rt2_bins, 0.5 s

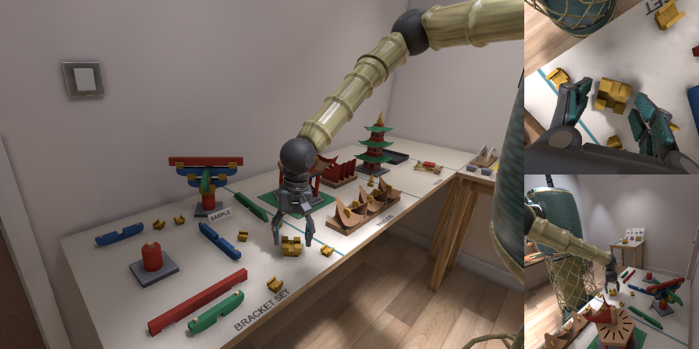R 563 64 52, -1 -1 -100, 57 82 -1, 72. Camera 57 483 502, 78 -49 -38, -52 -85 3

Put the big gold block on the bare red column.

0 129 128 109 127 127 130 92
